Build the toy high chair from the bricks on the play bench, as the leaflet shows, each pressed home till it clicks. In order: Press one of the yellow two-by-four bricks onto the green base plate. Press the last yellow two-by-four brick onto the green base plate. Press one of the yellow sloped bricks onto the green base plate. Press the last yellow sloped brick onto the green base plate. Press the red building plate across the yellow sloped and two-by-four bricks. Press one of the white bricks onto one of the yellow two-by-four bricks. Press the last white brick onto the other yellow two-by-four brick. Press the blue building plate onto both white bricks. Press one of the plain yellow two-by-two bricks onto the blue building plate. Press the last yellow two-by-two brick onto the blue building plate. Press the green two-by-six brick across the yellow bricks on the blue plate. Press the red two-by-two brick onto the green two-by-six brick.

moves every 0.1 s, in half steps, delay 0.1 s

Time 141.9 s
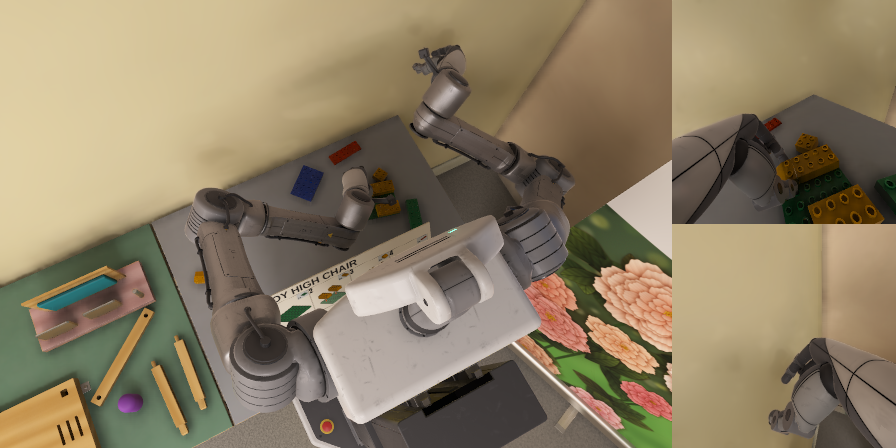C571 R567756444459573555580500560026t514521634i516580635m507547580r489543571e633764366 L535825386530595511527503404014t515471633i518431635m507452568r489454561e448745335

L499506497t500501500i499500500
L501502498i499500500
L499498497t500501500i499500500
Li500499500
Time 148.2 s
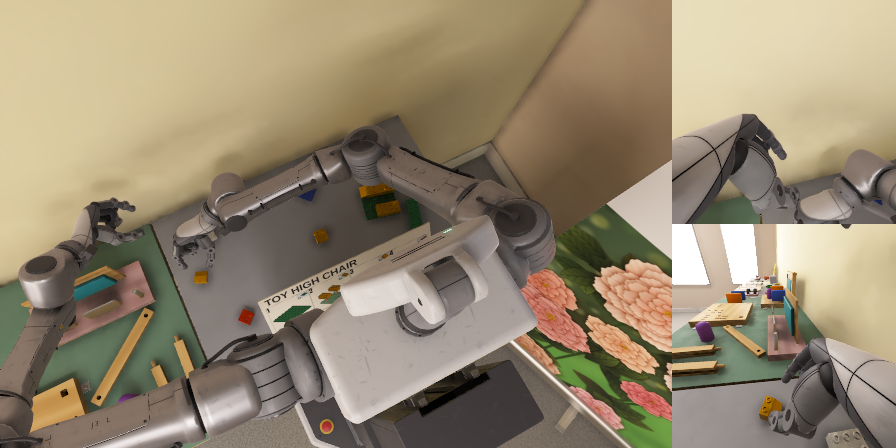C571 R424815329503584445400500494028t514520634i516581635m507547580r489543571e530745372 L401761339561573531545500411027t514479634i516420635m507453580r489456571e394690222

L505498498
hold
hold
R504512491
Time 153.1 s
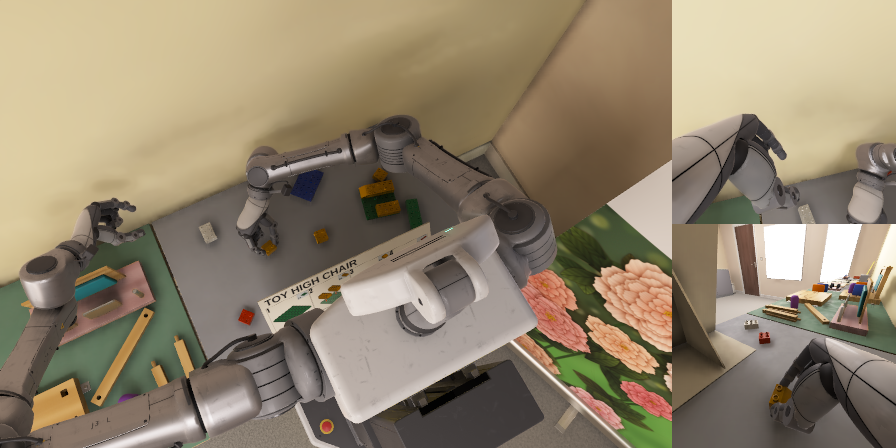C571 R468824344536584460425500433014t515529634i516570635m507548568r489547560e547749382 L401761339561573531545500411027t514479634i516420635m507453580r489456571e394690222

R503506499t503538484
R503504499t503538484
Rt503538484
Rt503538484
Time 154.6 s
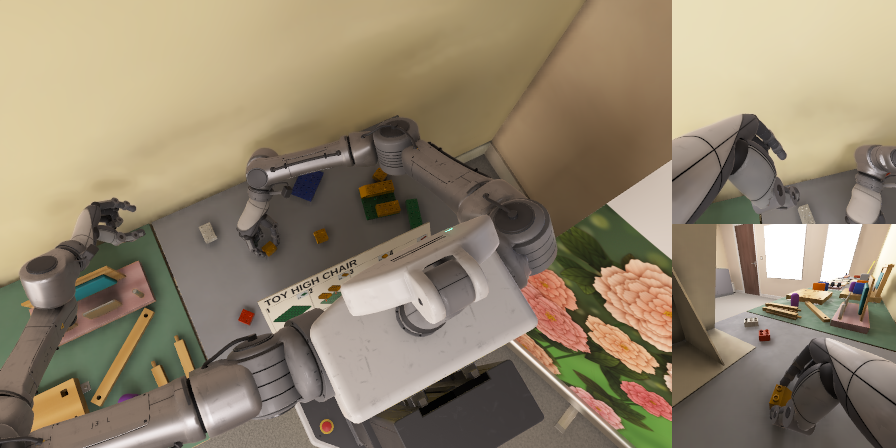C571 R468826344537584460426501433018t515526633i517573636m507548568r489547560e547750381 L401761339561573531545500411027t514479634i516420635m507453580r489456571e394690222

Rt499494501i500508500m500498508r500497507
Ri500504500m500499508r500498507
Rt500501500m500500506r500499505
Rt500501500r500500504
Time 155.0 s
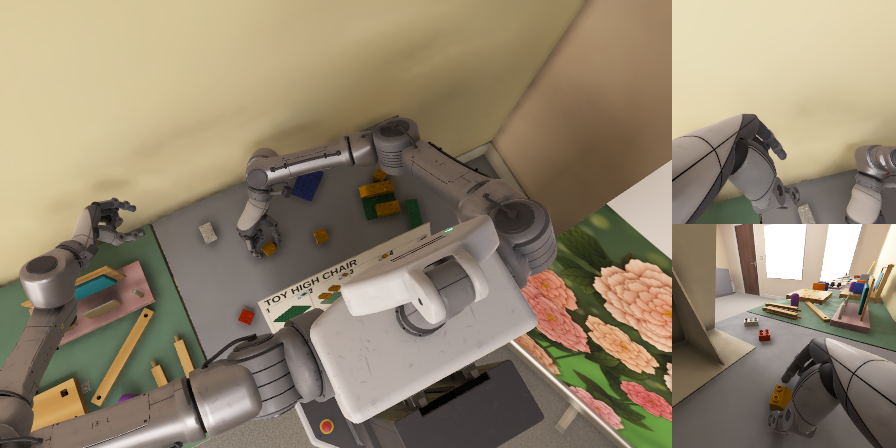C571 R468826344537584460426501433028t513520634i517581635m507547576r489544567e547750381 L401761339561573531545500411027t514479634i516420635m507453580r489456571e394690222

hold
Rm499500501
hold
Rm500500501
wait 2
R502474496e497482510 L523506503500502500500t500501500i500499500
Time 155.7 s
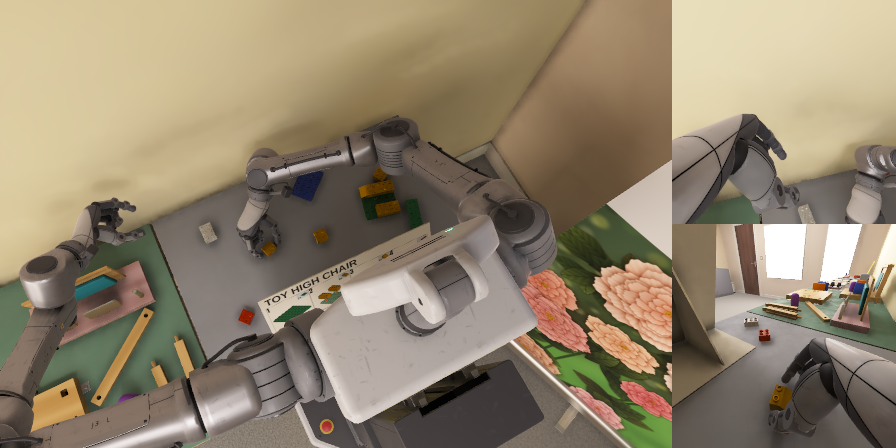C571 R468826344537584460426501433027t514521634i517581635m507547580r489544571e547750381 L401761339561573531545500411027t514479634i516420635m507453580r489456571e394690222

R501448489500502500500e506470523 L544516506500506500500
R500430473500514500500e525468535 L564534510499518502500
R502426456498528499500 L574548513498530504500
R512430463496536498500 L575550515499538506500
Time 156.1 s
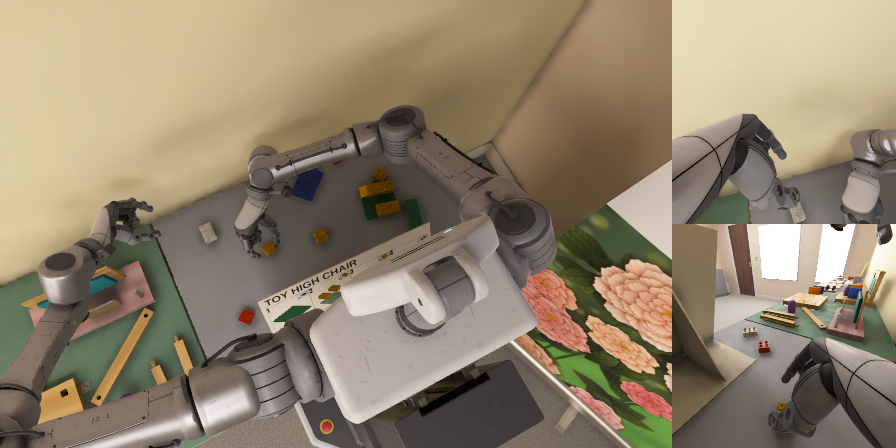C571 R467815340534584458421501438027t514521634i517581635m507547580r489544571e550745386 L411767341563573525537500407028t514480634i516419636m507453580r489456571e392694224

R524440479496540498500 L569548514499538506500
R538456510496540500500 L563544514499538506500
R546474539496540500500 L559542512499538506500
R547486553496540500500e589486527 L556540513499540506500
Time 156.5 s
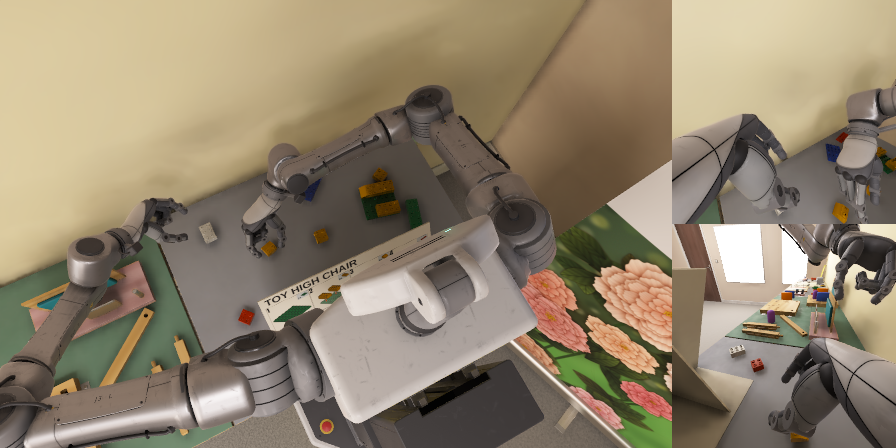C571 R472804338521583449407501463027t514521634i517581635m507547580r489544571e564740395 L424777343564576507510501400029t514480634i516419636m507453580r489456571e389703235

R546492555496540500500 L555540514499540506500
R543494553496538500500 L555538512499538506500
R541496552498538499500 L555538512500538504500
R538496548498538499500 L555540510502538505500
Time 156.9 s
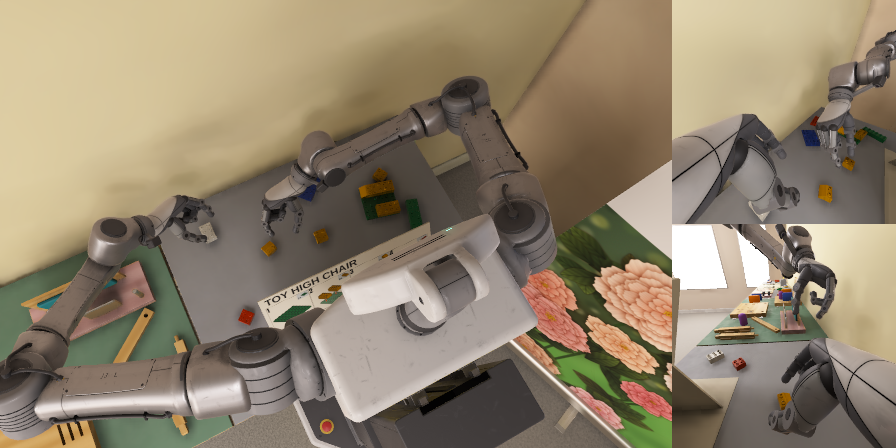C571 R480802350506582442400500490027t514521634i517581635m507547580r489544571e583737399 L436786345560579489482500402029t514480634i516419636m507453580r489456571e388711248

R538498548497540501500 L557540511502538505500
R538500548497540501500 L557540511502538505500
R537500546497540501500 L559544512502538505500
R537498543497538501500 L562548511504538506500
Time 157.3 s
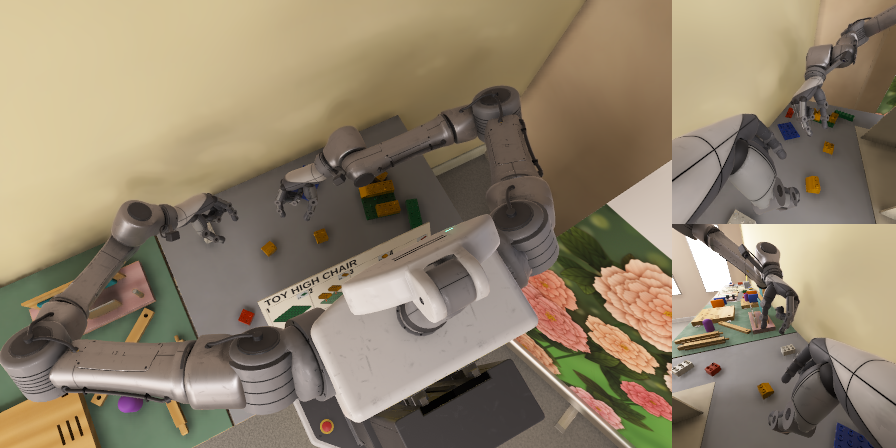C571 R487802360489581442402500519027t514521634i517581635m507547580r489544571e601741396 L447796347553581474455500411029t514480634i516419636m507453580r489456571e389720261

R536498545497538501500 L564552510504538506500
R538500544497540501500 L566556506504538506500
R537500543496540503500 L563558505503532504500
R538500541498540504500 L545550500501520503500
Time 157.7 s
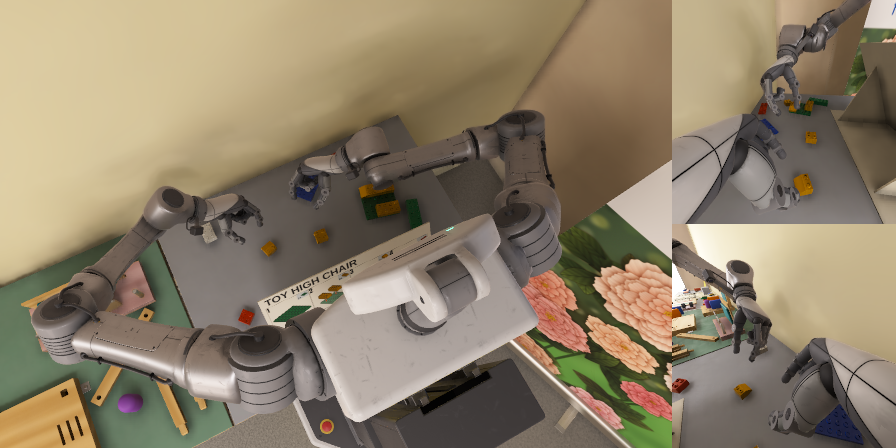C571 R494802370473580446411501546027t514521634i517581635m507547580r489544571e617750387 L460808349541583463432500426029t514480634i516419636m507453580r489456571e393729277

R537500539499538502500 L527536496502508501500
R538500537499538502500 L513520493502502501500
R538500537499540502500 L505512494
R539500538499540502500
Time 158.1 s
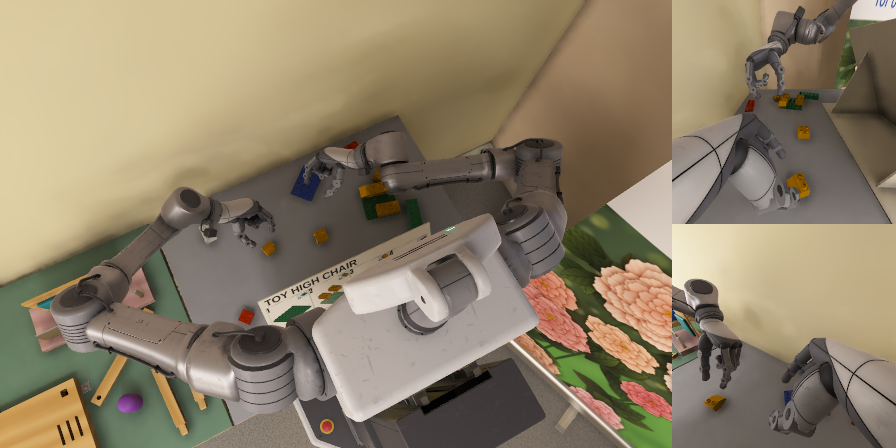C571 R501801379457578455428500569027t514521634i517581635m507547580r489544571e628759375 L465815348538584460428500431029t514480634i516419636m507453580r489456571e397735282

R542502537499540502500
R542502537499540502500
R541500534499540502500
R542500532499538502500
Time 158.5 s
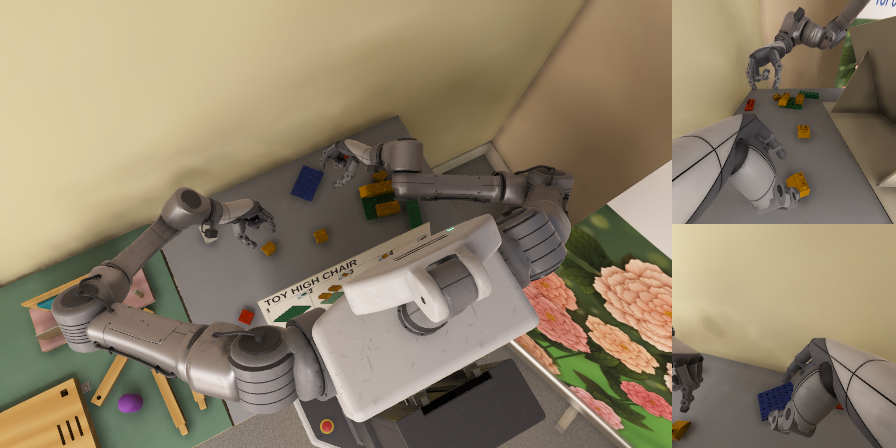C571 R510802388445577468450500587027t514521634i517581635m507547580r489544571e636767361 L465815348538584461428500431029t514480634i516419636m507453580r489456571e397735282

R545502531501538503500
R546502532501540503500
R549502531499540502500e502530438
R551502532499540502500e498528441
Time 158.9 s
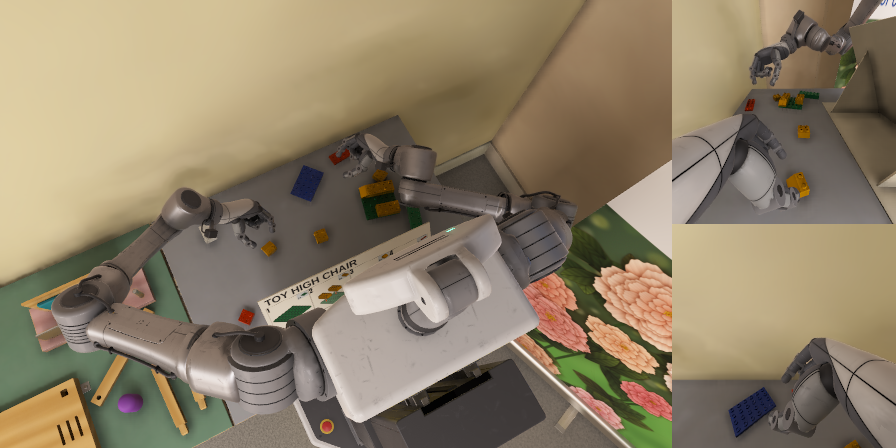C571 R519802396437576485477500597027t514521634i517581635m507547580r489544571e639774347 L465815348538584461428500431029t514480634i516419636m507453580r489456571e397735282

R552504530501540503500e495528439
R555504530501540503500
R559504530501540503500
R563504530501540503500
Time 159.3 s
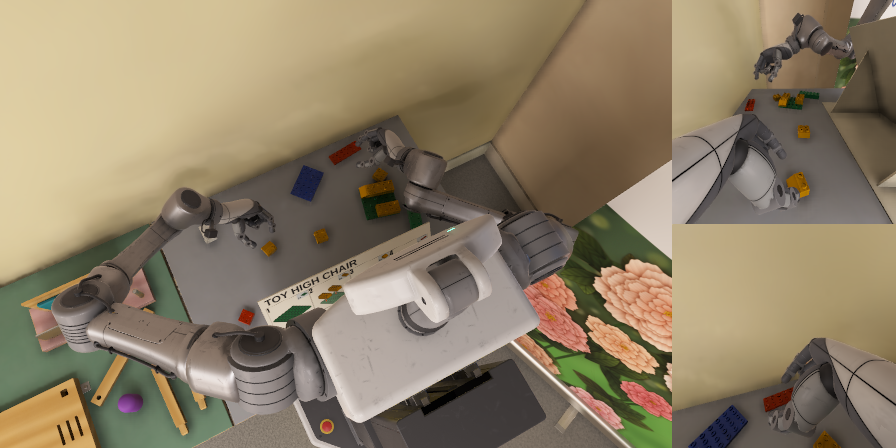C571 R530802404434575503505500600027t514521634i517581635m507547580r489544571e639779335 L465815348538584461428500431029t514480634i516419636m507453580r489456571e397735283

R568506530501538503500
R570504531501538503500e492516458
R570504531500534500500
R561504526500524500500
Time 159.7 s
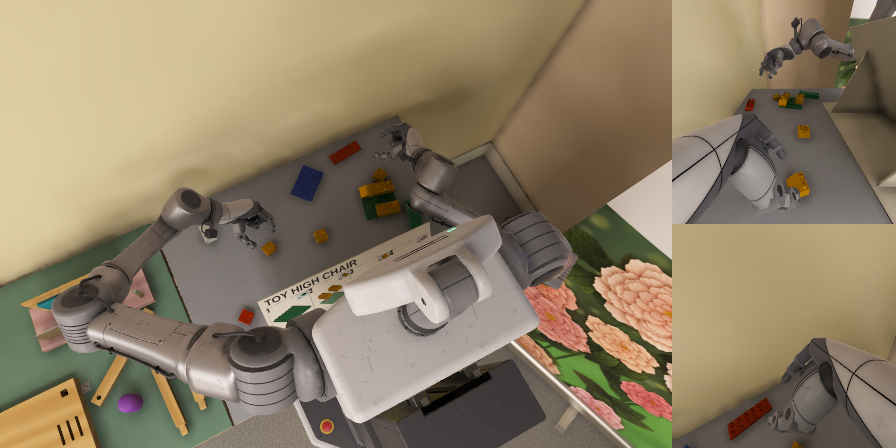C571 R545802411435573522532500595027t514521634i517581635m507547580r489544571e638783323 L465815348538584461428500431029t514480634i516419636m507453580r489456571e397735283

R548504520500512500500
R526502511
R510500503
hold
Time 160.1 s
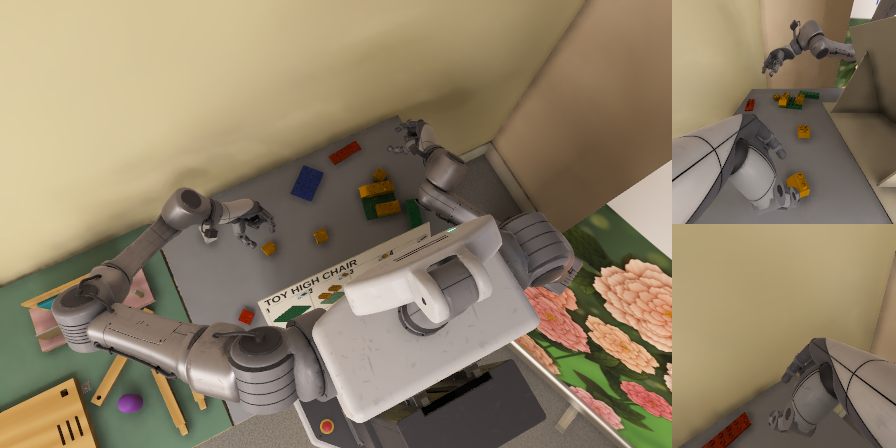C571 R553803415437573527539500592027t514521634i517581635m507547580r489544571e640783320 L465815348538584461428500431029t514480634i516419636m507453580r489456571e397735283

hold
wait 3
R498500499
hold
R499500497
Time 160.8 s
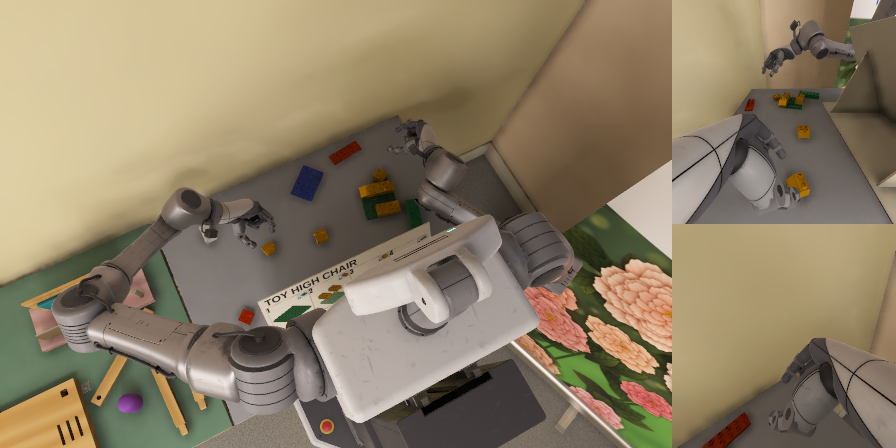C571 R553803415437573527539500592027t514521634i517581635m507547580r489544571e640783320 L465815348538584461428500431029t514480634i516419636m507453580r489456571e397735283

hold
hold
L504512493500502500500
L508528488
